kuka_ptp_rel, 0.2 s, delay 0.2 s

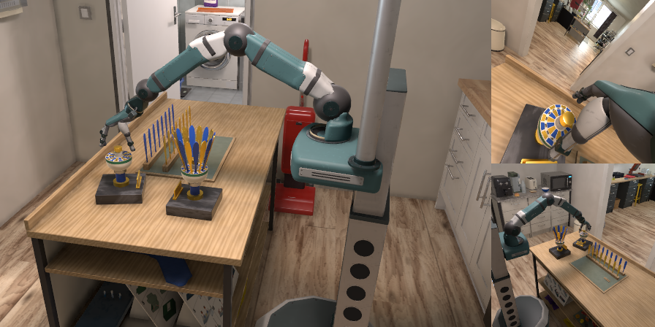R joints -4 54 74 15 8, 773 68 191, 0 8 -100, 100 -4 0, 96, tips 15 -12 123, 24 106 124, 6 106 126. Torso joints 730. Base. Camera -47 1398 882, 23 -86 -45, -96 -27 3

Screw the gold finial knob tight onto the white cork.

PTP_REL {A1 -0.02, A2 1.59, A3 -0.58, A4 -1.00, A5 0.01}
